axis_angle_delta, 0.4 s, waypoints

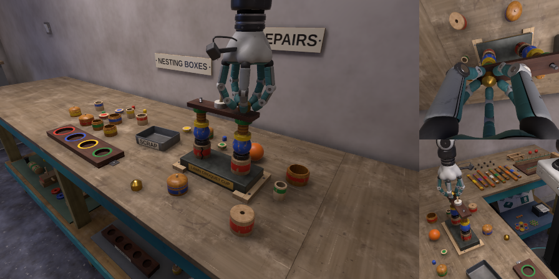R 617 -57 223, 0 0 -100, 79 61 0, 35, tips 0 -25 147, 24 -8 147, 15 21 147, -15 21 146, -25 -8 147. Base. Camera 232 -396 387, 57 69 -45, 77 -64 -1

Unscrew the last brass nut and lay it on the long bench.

position: 0.0 0.0 0.0; rotation: 0.00 0.00 -1.00 46.1; gripper: 3.5; index: 0.0 0.0 0.0; middle: 0.0 0.0 0.0; ring: 0.0 0.0 0.0; little: -0.1 -0.1 0.0
base: -0.1 0.0 0.0
